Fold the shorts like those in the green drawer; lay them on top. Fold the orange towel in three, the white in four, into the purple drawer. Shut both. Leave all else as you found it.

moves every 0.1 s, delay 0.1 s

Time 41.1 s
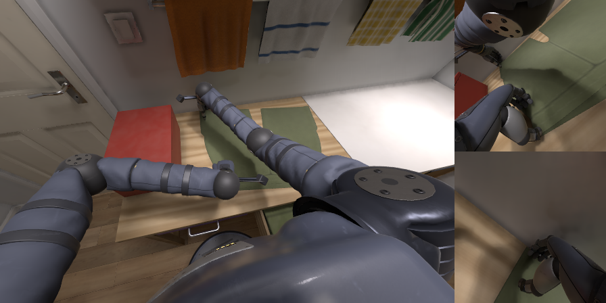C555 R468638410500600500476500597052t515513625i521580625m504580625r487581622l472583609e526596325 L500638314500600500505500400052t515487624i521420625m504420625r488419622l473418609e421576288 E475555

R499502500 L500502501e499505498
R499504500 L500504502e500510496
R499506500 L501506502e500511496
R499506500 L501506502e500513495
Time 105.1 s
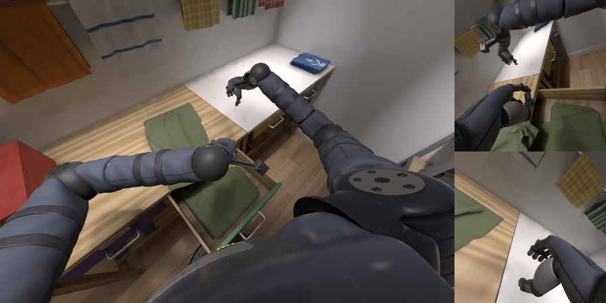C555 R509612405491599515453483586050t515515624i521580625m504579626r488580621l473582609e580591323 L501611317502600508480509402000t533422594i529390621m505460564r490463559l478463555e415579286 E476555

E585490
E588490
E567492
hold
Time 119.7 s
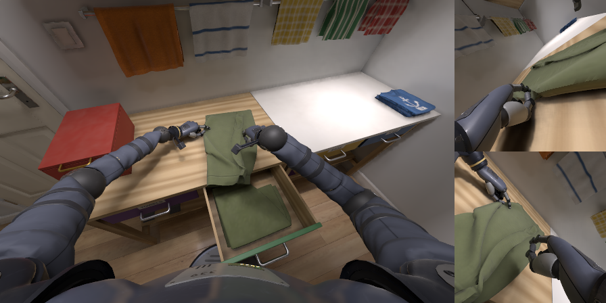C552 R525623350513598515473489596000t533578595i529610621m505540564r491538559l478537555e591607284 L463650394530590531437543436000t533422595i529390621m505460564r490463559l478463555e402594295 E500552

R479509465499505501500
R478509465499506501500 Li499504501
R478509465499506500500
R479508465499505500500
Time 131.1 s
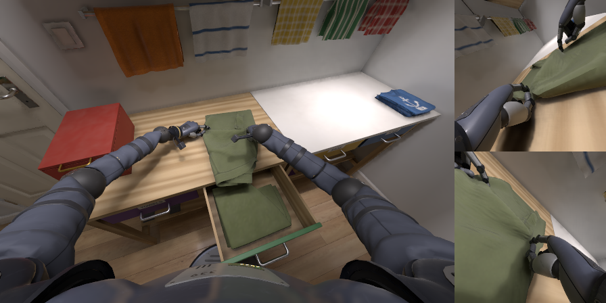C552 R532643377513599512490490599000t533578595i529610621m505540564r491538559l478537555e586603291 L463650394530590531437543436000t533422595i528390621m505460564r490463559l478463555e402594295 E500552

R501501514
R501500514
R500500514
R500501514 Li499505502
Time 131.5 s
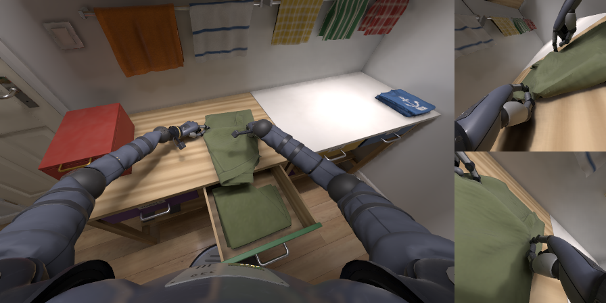C552 R532643383513599512490490599000t533578595i529610621m505540564r491538559l478537555e584602294 L463650394530590531437543436000t533422595i529390621m505460564r490463559l478463555e402594295 E500552

R500501513501500500500
R500501513
R500501513501501500500
R500502513501501500500i499500500
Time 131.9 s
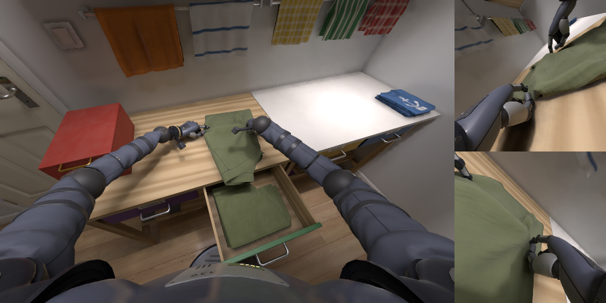C552 R532643389512598512490489599000t533578595i529610621m505540564r491538559l478537555e581601297 L463650394530590531437543436000t533422595i529390621m505460564r490463559l478463555e402594296 E500552

R499502513502501500500
R499501513
R500501513i500501500
R500501513501500500500 Li500505502
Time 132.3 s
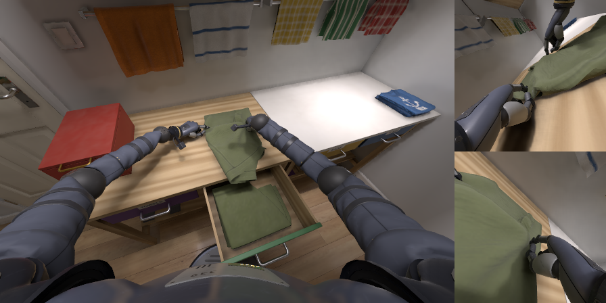C552 R532644394512598514492487599000t533578595i528609621m505540564r491538559l478537555e577600299 L463650394530590531437543436000t533422595i529390621m505460564r490463559l478463555e402594296 E500552

R499502513502501500500
R499501513502501500500
R499501513
R499501513501500500500
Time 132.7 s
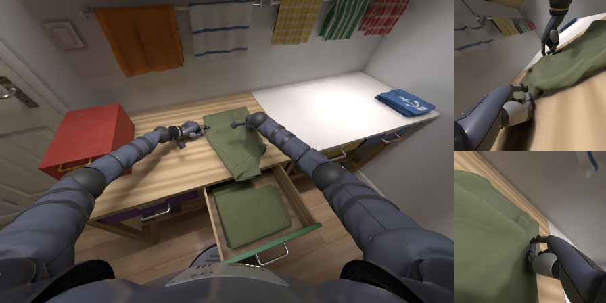C552 R532644399513598516492485599000t533578595i529610621m505540564r491538559l478537555e573598301 L463650394530590531437543436000t533422595i529390621m505460564r490463559l478463555e402594295 E500552

R499501512502501500500
R499501512
R499501512502500500500
R499501513502500500500 Li499505502
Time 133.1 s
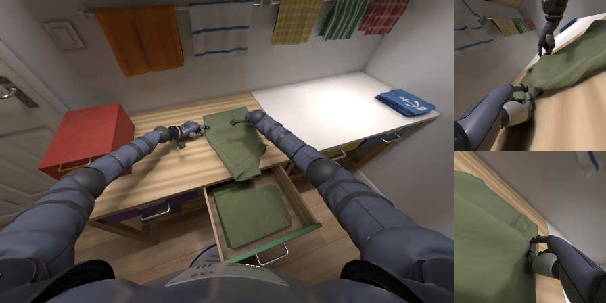C552 R531644405513598518493483598000t533578595i529610621m505540564r491538559l478537555e569596303 L463650394530590531437543436000t533422595i529390621m505460564r490463559l478463555e402594295 E500552

R499501513
R500501513501501500500
R499501513502501500500
R499501512
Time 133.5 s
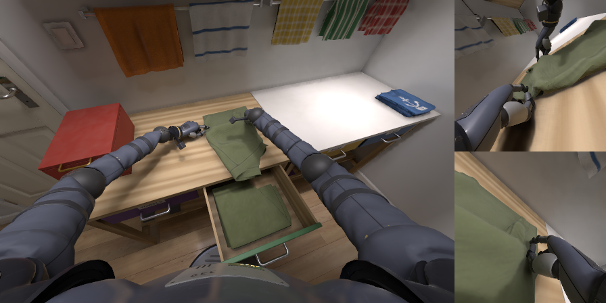C552 R531645410513597520493481598000t533578595i529610621m505540564r491538559l478537555e564594306 L463650394530590531437543436000t533422595i529390622m505460564r490463559l478463555e402594295 E500552

R499501507
hold
R500500501
hold
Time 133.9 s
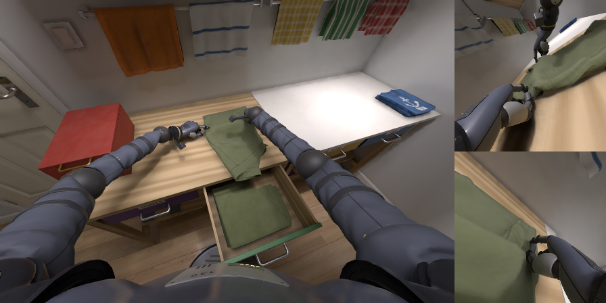C552 R531645414513597521494480598000t533578595i529610621m505540564r491538559l478537555e560592308 L463650394530590531437543436000t533422595i529390622m505460564r490463559l478463555e402594295 E500552

hold
R504493501 Li499505501
R509486501
R511482501
R510483501
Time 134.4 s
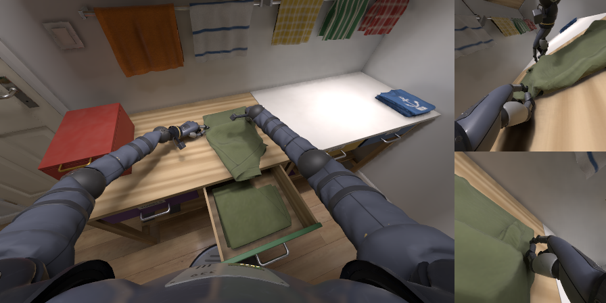C552 R533642414513597521494479598000t533578595i529610621m505540564r491538559l478537555e563591307 L463650394530590531437543436000t533422595i529390621m505460564r490463559l478463555e403594295 E500552

R512482499500498501500e518496500 Li500505502
R515483496500496501500e525496498
R520485492499493501500
R524486487498490502500
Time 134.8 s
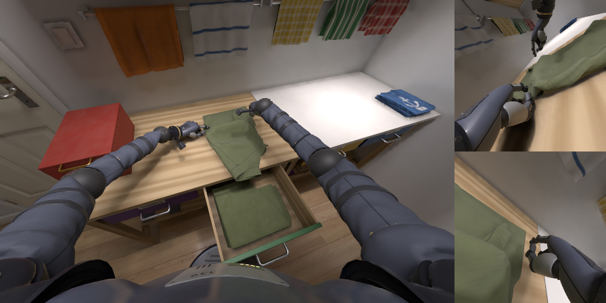C552 R537635413512597522492479597000t533578595i529610621m505540564r491538559l478537555e571590307 L463650394530590531437543436000t533422595i529390621m505460564r490463559l478463555e403594295 E500552

R529486483498487502500
R530485482498485503500
R531486481498484503500
R531487480497484503500
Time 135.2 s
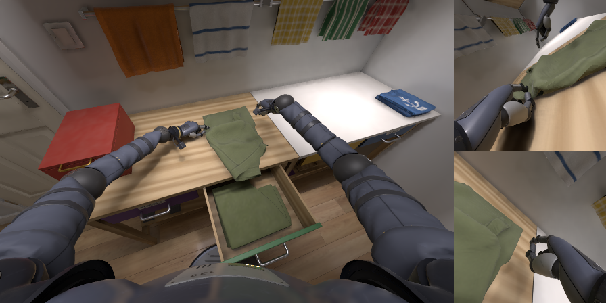C552 R547629407507597521477481595000t533578595i529610621m505540564r491538559l478537555e587590301 L463650394530590531437543436000t533422595i529390621m505460564r490463559l478463555e403595295 E500552

R532486480497484503500
R532485481497484503500
R531486481498484503500
R531486481498484503500
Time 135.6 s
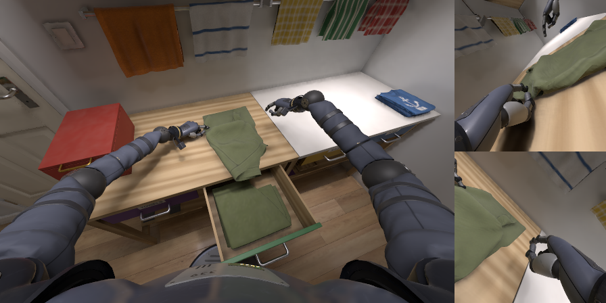C552 R562622398497598518454483587000t533578595i529610621m505540564r491538559l478537555e601586294 L463650394530590531437543436000t533422595i529390621m505460564r490463559l478463555e403595295 E500552

R531486481497484503500
R529487482497485503500
R518492489499490502500
hold
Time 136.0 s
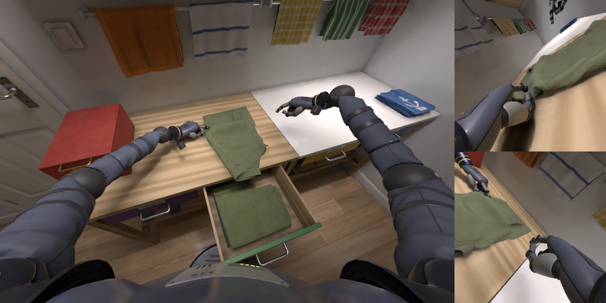C552 R573617390490598514438483576000t533578595i529610621m505540564r491538559l478537555e609583289 L463650394530590531437543436000t533422595i529390621m505460564r490463559l478463555e402595295 E500552

hold
Li500504502
hold
hold
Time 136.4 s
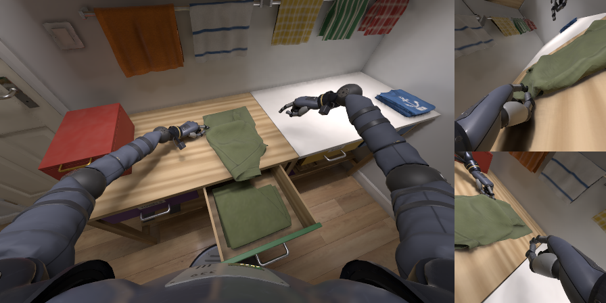C552 R576616388488598513434482573000t533578595i529610621m505540564r491538559l478537555e610583289 L463650394530590531437543436000t533422595i529390621m505460564r490463559l478463555e403595295 E500552

Rt500498502i500499500
Rt499485515i498499501m500499512r499499502
Rt494456530i495496502m500511540r499499528l501496513 Li499505501
Rt488430529i494497502m499541557r497525558l500505539
Rt487428515i494494503m499564547r496555560l496539553
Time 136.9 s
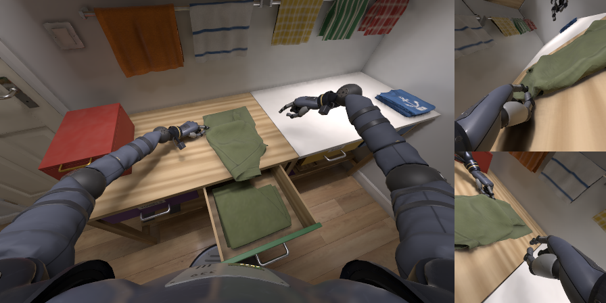C552 R576616388488598513434482573000t532564609i527609622m505538578r490535564l478536557e609583289 L463650394530590531437543436000t533422595i529390622m505460564r490463559l478463555e403595295 E500552

Rt488454503i497496502m499556523r498563536l493571533
Rt492474496i499499501l496559511
Rt495488497m500512499 Li500504501
Rr500512498l499510496
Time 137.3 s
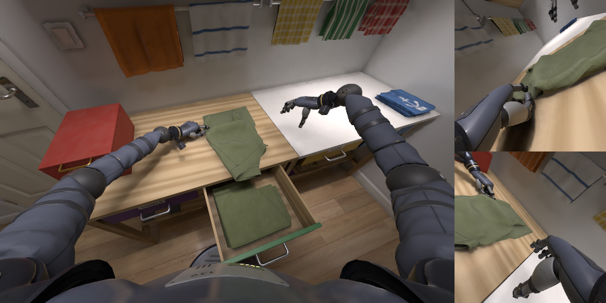C552 R576616388488598513434482573093t517495625i521604625m504602626r487595624l473594607e609583289 L463650394530590531437543436000t533422595i528390621m505460564r490463559l478463555e403595295 E500552

Rl499505497
Rt500501500i500499500m500498500r500504499l499502499
R497502496501497502500t500504501i500498500m500498500 Li500505502
R494505490503494506500t500504501r500499500l500499501
